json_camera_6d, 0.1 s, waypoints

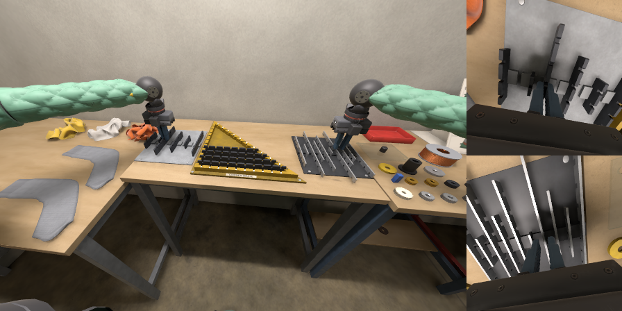R 435 -39 639, 1 78 63, 99 7 -9, 16. L -308 -83 706, 0 77 63, 99 7 -8, 6. Base. Head 6 39. Camera 414, 0 -78 -63
{"right": {"position": [0.435, -0.039, 0.639], "rotation": [0.113, -0.627, 0.771, 0.994, 0.065, -0.093], "gripper": 0.016}, "left": {"position": [-0.308, -0.083, 0.706], "rotation": [0.108, -0.628, 0.770, 0.994, 0.068, -0.084], "gripper": 0.006}, "base": [0.000, 0.000, 0.000], "head": [0.108, 0.673]}

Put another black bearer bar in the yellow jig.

{"right": {"position": [0.435, -0.039, 0.638], "rotation": [0.113, -0.627, 0.770, 0.994, 0.066, -0.093], "gripper": 0.016}, "left": {"position": [-0.308, -0.097, 0.695], "rotation": [0.096, -0.628, 0.773, 0.995, 0.059, -0.076], "gripper": 0.000}, "base": [0.000, 0.000, 0.000], "head": [0.092, 0.671]}
